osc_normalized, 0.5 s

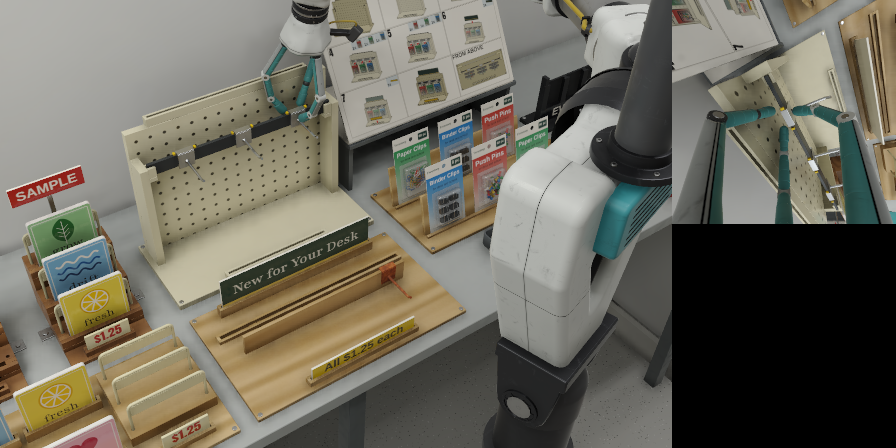R 648 -245 223, 20 -1 -98, -30 95 -7, 30, tips 0 -21 199, 19 11 199, -18 10 199. Base. Camera -210 652 1048, 48 -57 -66, -76 -65 0

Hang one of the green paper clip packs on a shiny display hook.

[-0.241, -0.038, 0.186, 0.000, 0.000, 0.000, 0.71, 0.000, 0.015, 0.000, -0.018, -0.012, 0.000, 0.020, -0.011, -0.001, 0.000, 0.000, 0.000]
